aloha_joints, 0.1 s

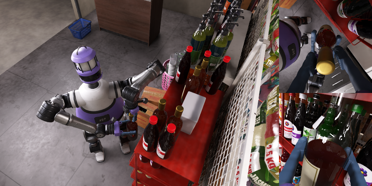R joints 137 1 -132 111 -57 -43 -171, 400 186 1281, 15 99 0, 99 -15 0, 72. L joints 155 28 -119 85 -36 104 157, 397 181 1405, 0 0 -100, 95 32 0, 38. Torso joints 319. Camera 928 51 2326, -58 19 -79, 30 95 1
[2.714, 0.497, -2.085, 1.492, -0.636, 1.807, 2.738, 0.38, 2.393, 0.016, -2.298, 1.944, -0.994, -0.759, -2.988, 0.72, 0.319]

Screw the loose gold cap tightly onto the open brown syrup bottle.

[2.651, 0.528, -1.985, 1.502, -0.689, 1.840, 2.341, 0.00, 2.375, 0.032, -2.290, 1.917, -1.093, -0.741, -2.920, 0.62, 0.319]
